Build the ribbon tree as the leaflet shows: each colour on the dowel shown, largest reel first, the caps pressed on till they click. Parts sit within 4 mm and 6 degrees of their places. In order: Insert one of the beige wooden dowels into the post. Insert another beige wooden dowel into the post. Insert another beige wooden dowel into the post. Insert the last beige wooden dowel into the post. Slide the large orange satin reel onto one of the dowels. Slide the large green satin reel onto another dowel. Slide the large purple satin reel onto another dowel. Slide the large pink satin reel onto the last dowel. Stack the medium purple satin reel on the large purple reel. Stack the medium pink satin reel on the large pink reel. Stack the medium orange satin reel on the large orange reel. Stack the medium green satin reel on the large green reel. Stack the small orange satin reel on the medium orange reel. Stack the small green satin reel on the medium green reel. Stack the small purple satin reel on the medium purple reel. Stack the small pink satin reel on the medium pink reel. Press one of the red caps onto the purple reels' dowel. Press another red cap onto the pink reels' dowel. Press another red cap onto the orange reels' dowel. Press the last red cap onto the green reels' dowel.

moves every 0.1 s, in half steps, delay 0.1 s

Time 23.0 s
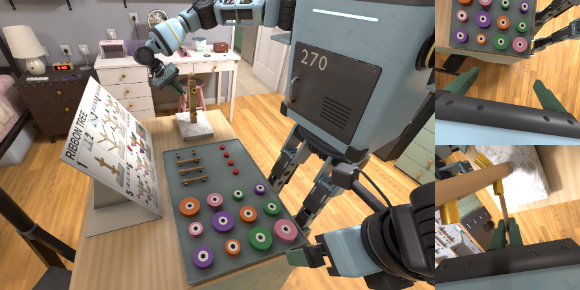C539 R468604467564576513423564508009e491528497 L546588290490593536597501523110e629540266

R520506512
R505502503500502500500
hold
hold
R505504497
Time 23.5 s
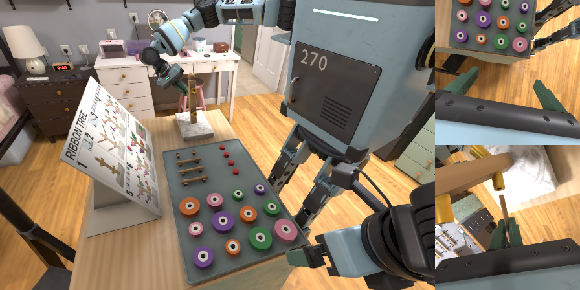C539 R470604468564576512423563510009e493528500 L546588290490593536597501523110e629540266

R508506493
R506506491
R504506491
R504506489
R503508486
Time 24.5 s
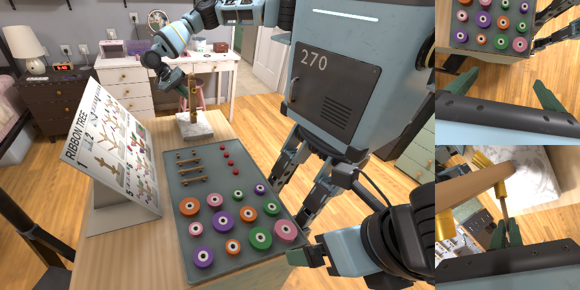C539 R472607464564576512423563510009e492529498 L546588290490593536597501523110e629540266

R507512479
R504506489502500500519
hold
R500500500500500500500
hold
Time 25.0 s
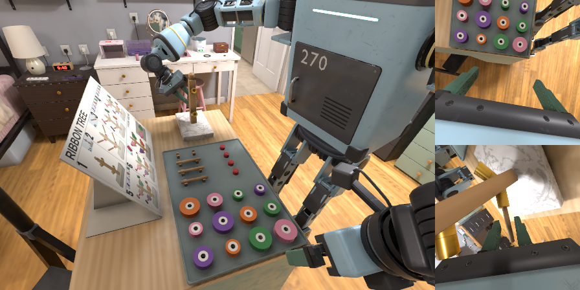C539 R474609461564576513423563510028e491530496 L546588290490593536597501523110e629540266

R496498499498498500500
R483484492496494499500
R469468483494488501500
R463468474488480499500e483486464
R466478466482472498500
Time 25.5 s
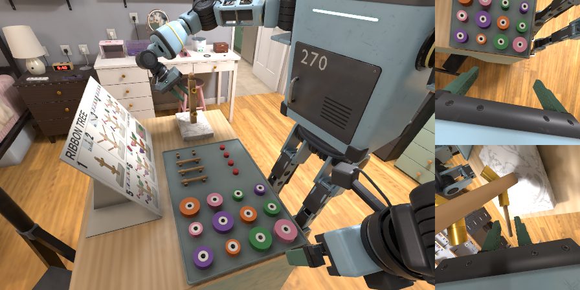C539 R468604458563576514423564500028e489528492 L546588290490593536597501523110e629540266

R474486462480468498500
R480494459482466498500
R487500456482466500500
R492504453480468500500
R494506452480468498500
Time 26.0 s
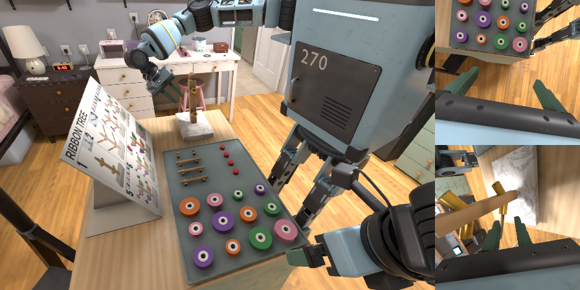C539 R463602446559579519429561465028e485529482 L546588290490593536597501523110e629540266

R496508450480468498500
R500510451480468500500
R504512452480468500500
R507512450480468498500
R507512450482468498500e495502466
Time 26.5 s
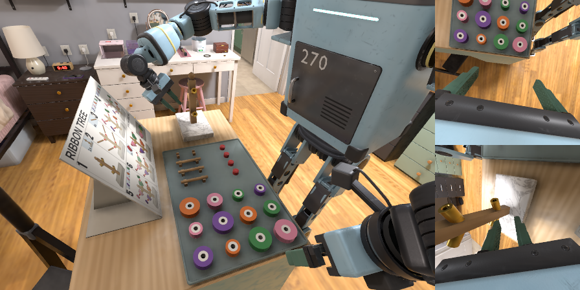C539 R463605433554582521446553435028e484531473 L546588290490593536597501523110e629540266

R507512450482468498500
R509512449480468498500
R511514449480468500500
R511514451480468500500
R511514449480468498500
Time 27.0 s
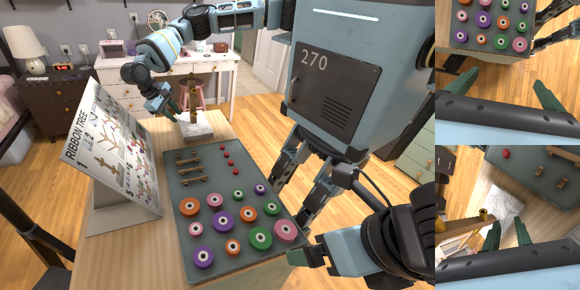C539 R466608419548585522470539413028e483533465 L546588290490593536597501523110e629540266

R513514448480468498500
R516514446480468498500
R514514446480468498500
R515516448480468498500e501506465
R516514446480468498500
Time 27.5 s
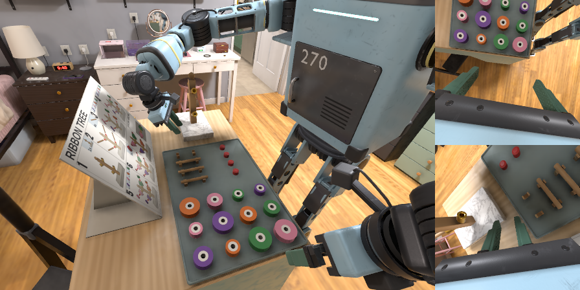C539 R470612405543588520499522403028e483536456 L546588290490593536597501523110e629540266

R516512444480468498500
R517514442480468498500
R517516440480470498500
R517516438482472498500
R516514446488482499500
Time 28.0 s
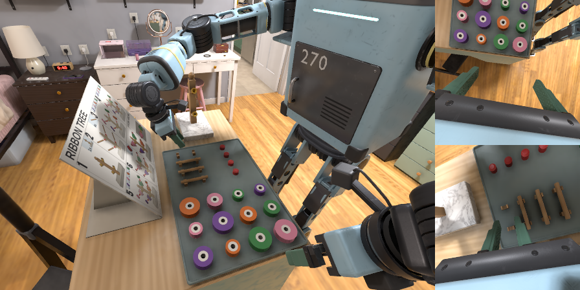C539 R474616389540590516528504404028e485540445 L546588290490593536597501523110e629540266

R514508456494492499500
R507506475498496500500
hold
hold
hold
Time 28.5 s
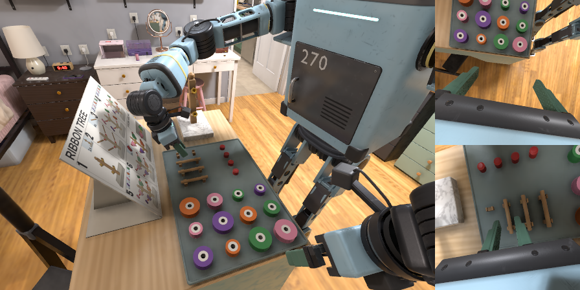C539 R476617383540590515532502405028e487542440 L546588290490593536597501523110e629540266

hold
R502520500
R506542501e506516491
R507554504e508522490
R504548501e510524490
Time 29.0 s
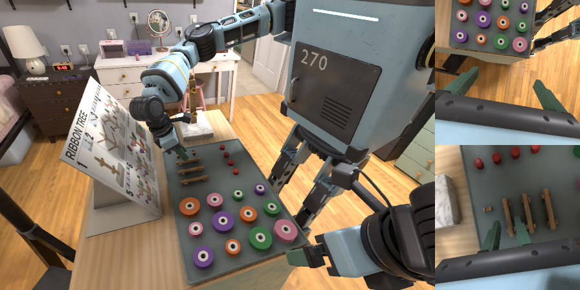C539 R477625383540590515532502405028e488545438 L546588290490593536597501523110e629540266

R502536500500502500500e512522492
R500524500e508514493
Re505504497
R502504500
hold
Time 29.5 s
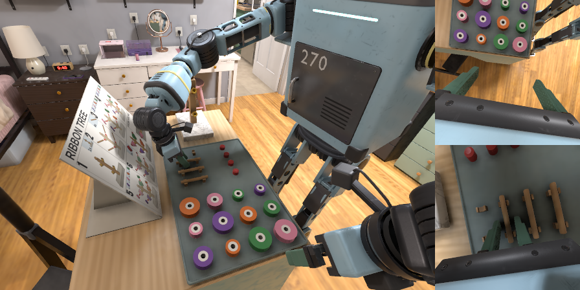C539 R477630383540590515532502405028e490548436 L546588290490593536597501523110e629540266

R500500500500500500472
hold
hold
R500500500
hold
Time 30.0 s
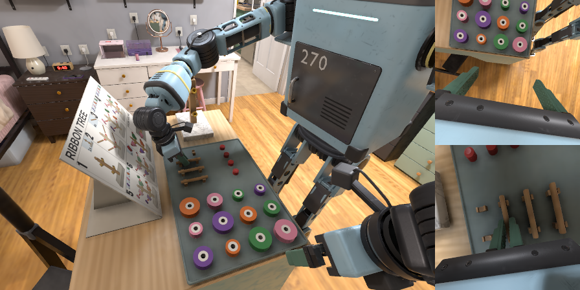C539 R477630383540590515532502405009e490548436 L546588290490593536597501523110e629540266

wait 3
R499484504
R496468511
R487458532499506504500
R482458555499514506500
R476456564498524510500
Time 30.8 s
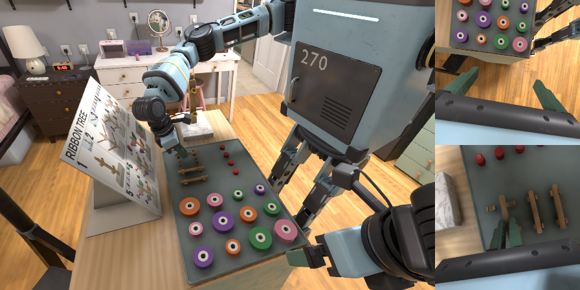C539 R475622390538592513527502404009e485543448 L546588290490593536597501523110e629540266

R474456562497530512500
R473456560499532514500e491458588
R473458558499534514500e498458585
R473458558499534514500e503464582
R473460560499534514500e509468582
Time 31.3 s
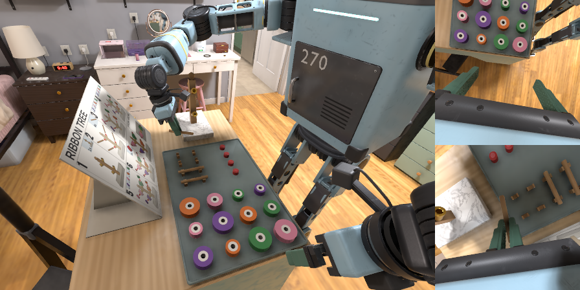C539 R468611406527596501496502400009e484532472 L546588290490593536597501523110e629540266

R473458560497534514500
R475456560497534514500
R475458560499534514500
R475456560499532514500
R477458560499532514500
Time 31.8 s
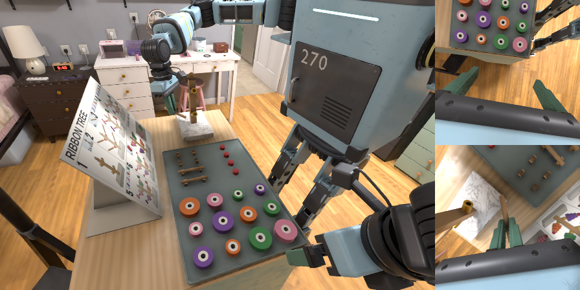C539 R461599423513599492465497406009e489525493 L546588290490593536597501523110e629540266

R478458563499534514500
R480460563499534514500
R482458566499534514500
R488460567499534514500
R492460568499534514500
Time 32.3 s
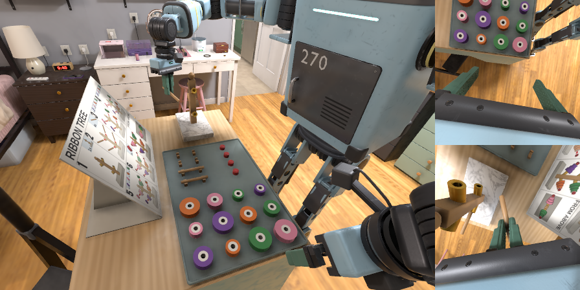C539 R456587440496599489438489422009e500522510 L546588290490593536597501523110e629540266

R499464569499534514500
R508466569497534514500
R518470567497534514500
R528476568499532514500
R542484562499530512500
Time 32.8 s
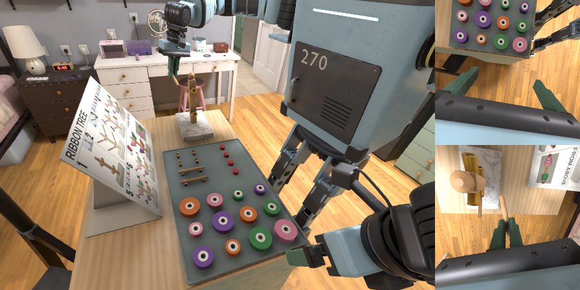C539 R459579459479597491419478446009e516521526 L546588290490593536597501523110e629540266

R551492556500526510500
R548500541501516506500
R538504524500506502500
R520504511e520510512
R505502503500500500500
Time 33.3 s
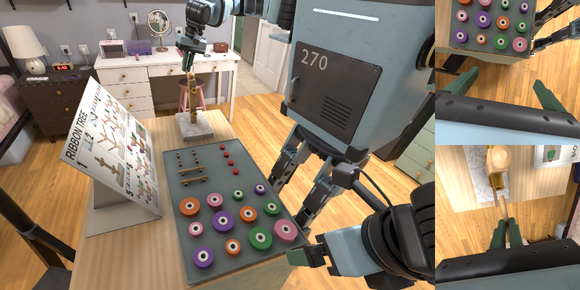C539 R470578469473596493414473457009e530523535 L546588290490593536597501523110e629540266

R500500500
hold
hold
R501502496
R502506490
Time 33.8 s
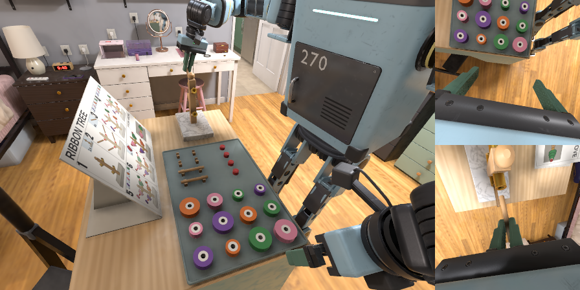C539 R470578468473596493414473457009e530523535 L546588290490593536597501523110e629540266

R503508488
R503508486
R505508487
R505508487
R504504491
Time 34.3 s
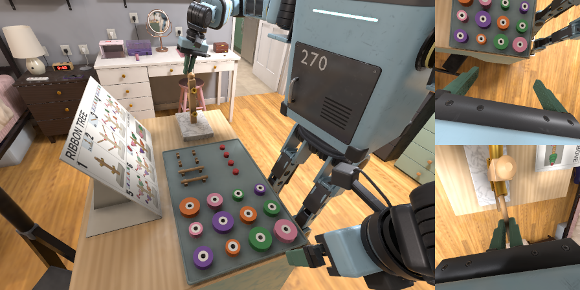C539 R470580465473596493414473457009e527523533 L546588290490593536597501523110e629540266

R503502495
hold
hold
R504506489
R509512477
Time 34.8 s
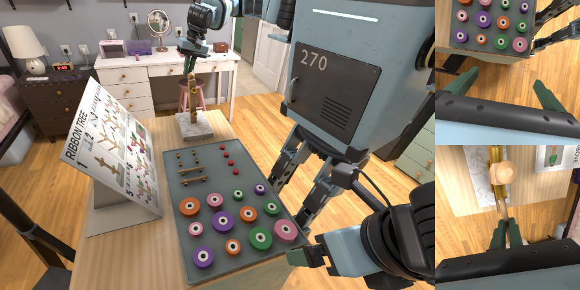C539 R471581464473596493414473457009e526523533 L546588290490593536597501523110e629540266

R509512479
R504506489500500500519
R503502497
hold
hold
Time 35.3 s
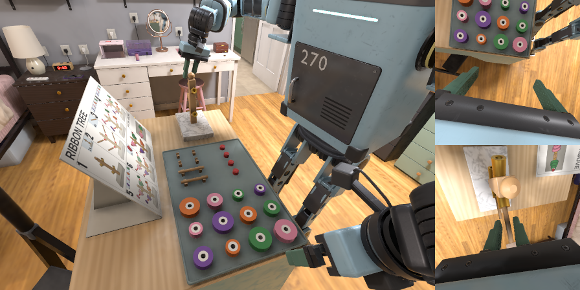C539 R472583461473596493414472457028e524523532 L546588290490593536597501523110e629540266

R500496498
R507472497500496498500
R515446495499492496500
R525430481500482492500
R530428464501472488500
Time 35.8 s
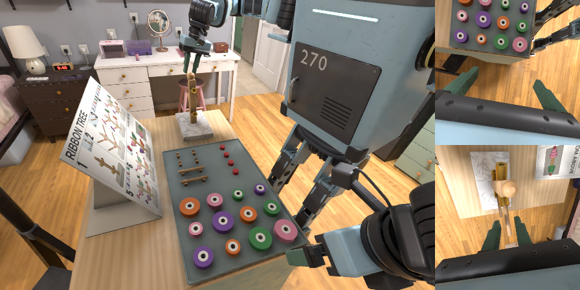C539 R475573459476597491416475451028e525522532 L546588290490593536597501523110e629540266

R529442443501466484500
R526464428501466484500
R520488418499466484500
R516508416499464484500e433480443
R512524417499464484500e434482437
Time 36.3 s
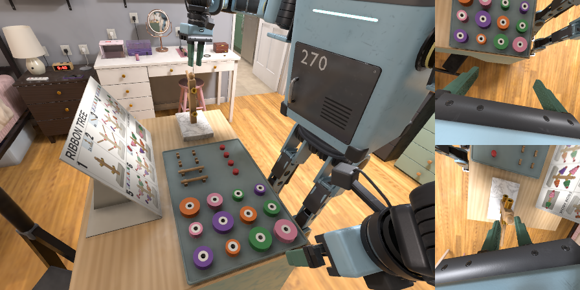C539 R482566440494599487434487426028e509518520 L546588290490593536597501523110e629540266

R509532420499464485500
R506544424499464485500
R504546425499466485500
R503550427499466485500
R501552429499464485500
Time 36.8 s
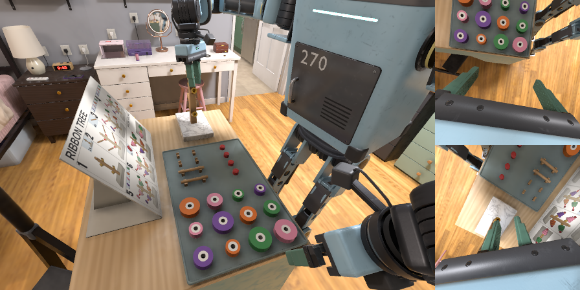C539 R484577419512599488460494408028e493518501 L546588290490593536597501523110e629540266

R499556430499464485500
R499558430499464485500
R498558432499464485500
R496558432499466487500e477528407
R494560433499466487500e484530402
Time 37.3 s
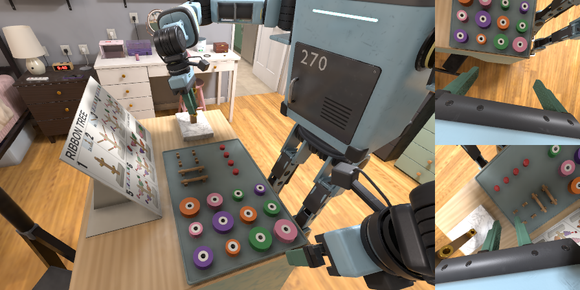C539 R483592400529596495493497400028e484526477 L546588290490593536597501523110e629540266

R494560433499464487500
R494564433501464488500
R492562431501464488500
R492560431500468490500
R492558431500474492500
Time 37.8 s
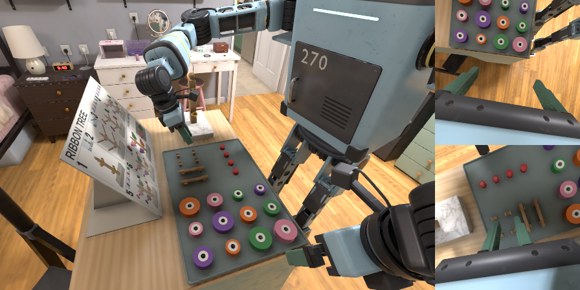C539 R481609381540591507525497403028e484537447 L546588290490593536597501523110e629540266

R491548445499484496500
R492534459
R494518480
hold
R500500502500500500500
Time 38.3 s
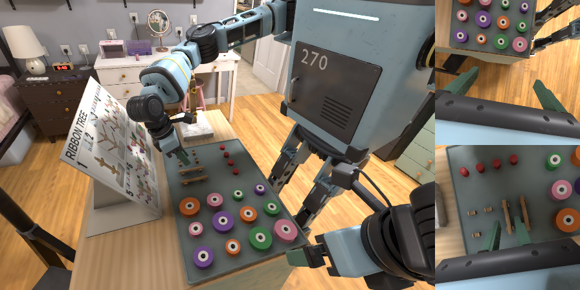C539 R480617372542590510532496405028e490543432 L546588290490593536597501523110e629540266

hold
hold
R502522500
R504542501
R506554501
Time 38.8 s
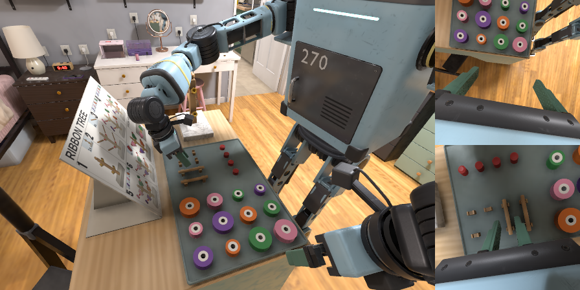C539 R480622372542590510532496405028e491546431 L546588290490593536597501523110e629540266

R504548501
R503538503e508514490
R502524500
hold
R500502500
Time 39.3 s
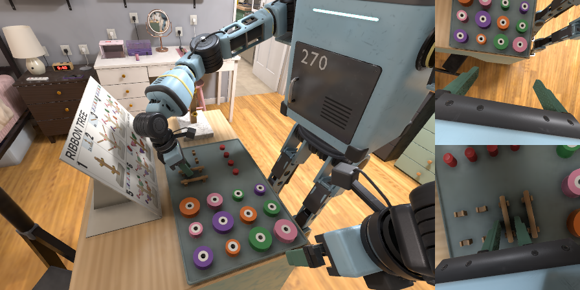C539 R481630372542590510532495405028e493550429 L546588290490593536597501523110e629540266

hold
R500500500500500500472
R500500500
hold
hold
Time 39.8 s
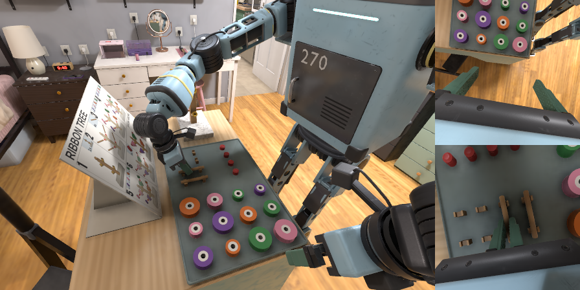C539 R481630372542590510532495405009e493550429 L546588290490593536597501523110e629540266

hold
hold
R499486504
R500472508500498500500
R502470521494490499500
R505480534491480496500
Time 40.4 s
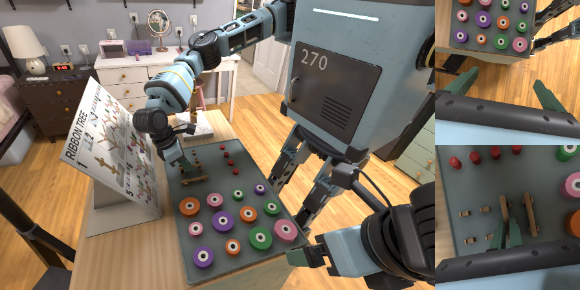C539 R481626375542590510535494407009e490547434 L546588290490593536597501523110e629540266

R505484536487472495500
R503486531487468495500
R502488527487466493500
R502488527487466493500
R504488528485468493500
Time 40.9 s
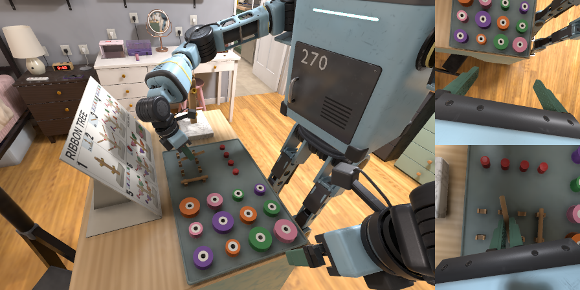C539 R482622383543590511560481422009e487546444 L546588290490593536597501523110e629540266

R504488529486468491500
R504488529488466491500e493490523
R504488528488468491500e493488521
R502486527488468491500
R502486529488468491500 L500500500
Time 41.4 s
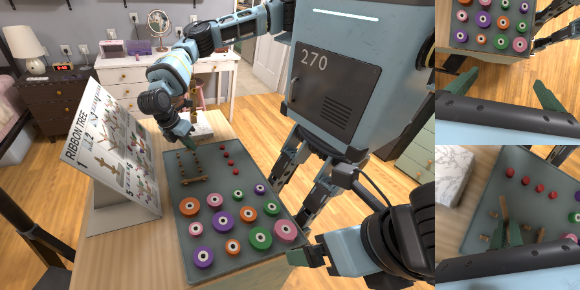C539 R483618391546588513578467447009e485544451 L546588290490593536597501523110e629540266

R502486529486468489500
R502486529486468489500
R504486528488468489500
R504486528488468489500
R504488529486468489500
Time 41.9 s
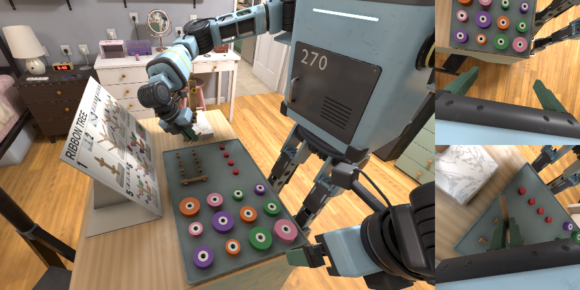C539 R484615399549585517586455478009e485543457 L546588290490593536597501523110e629540266

R504488529486468489500
R502486529486468487500
R502486527486468487500
R504486528486470487500e499490516
R504486528486470487500
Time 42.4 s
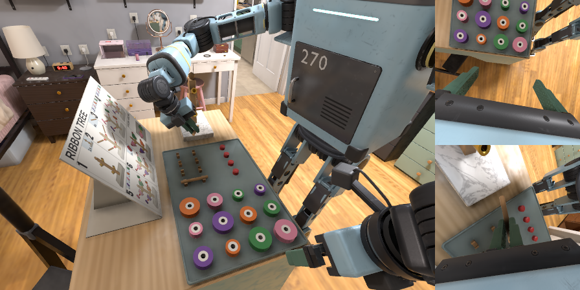C539 R485611407553582521582444510009e485542462 L546588290490593536597501523110e629540266

R502484527486470487500
R504486529486470487500
R504486529485470486500
R504486528485470484500
R504486528487472485500
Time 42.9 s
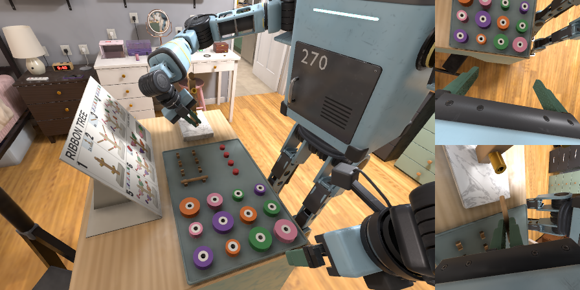C539 R486607414556579526568438540009e485541468 L546588290490593536597501523110e629540266

R504486528486474487500
R504486529490482492500
R502488529493490494500
R501492516
R501498504500498498500
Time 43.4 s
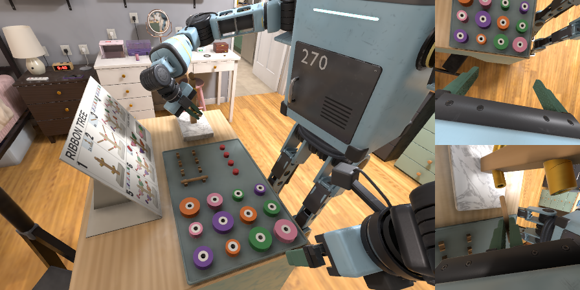C539 R487604421558577528556438555009e485540473 L546588290490593536597501523110e629540266

R500500500
R500500500
hold
R499502506
R498506510
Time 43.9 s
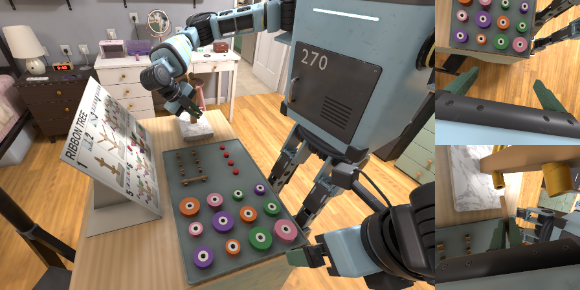C539 R487604422558576528556437554009e485540473 L546588290490593536597501523110e629540266

R497508512
R496508511
R495508513
R495510513
R496506509
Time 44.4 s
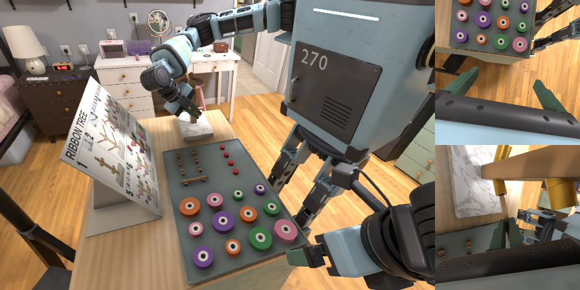C539 R486606425558576528556437554009e486541475 L546588290490593536597501523110e629540266

hold
hold
hold
R497508514
R493514525e501496515
R492518527
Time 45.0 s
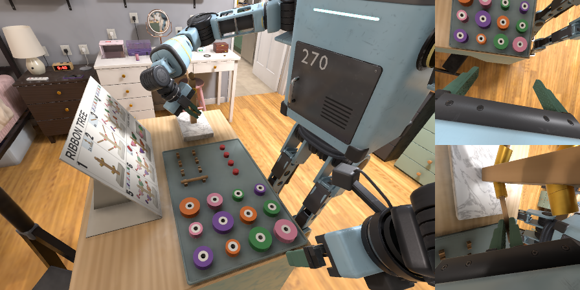C539 R485608427558576529556437554009e486541477 L547588290490593537597501523110e629540266

R495508513498500502519
hold
hold
hold
R498498498
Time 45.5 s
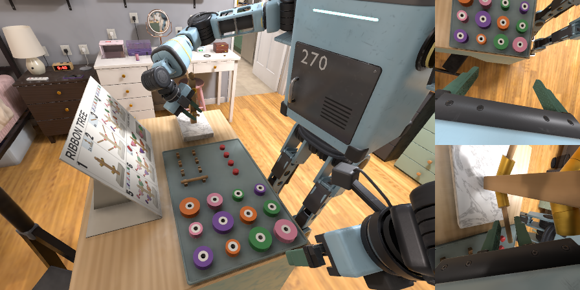C539 R484609429558577528556438555028e486540478 L546588290490593536597501523110e629540266

R488482489504506501500
R476466477507512504500
R477464464511522506500
R482470459512530509500
R491476457514532509500
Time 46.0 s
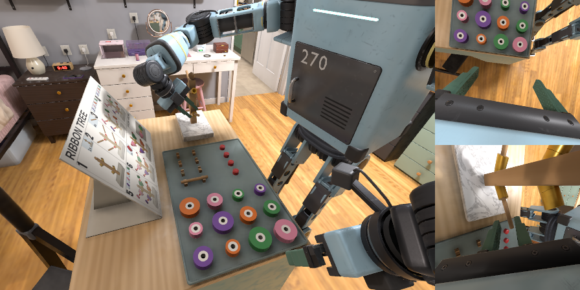C539 R480602422559577525566437541028e485538473 L546588290490593536597501523110e629540266

R493480456514532511500
R498486453516534512500
R502490451516534510500
R504494452514532509500e496492472
R502496451514534509500e496490472
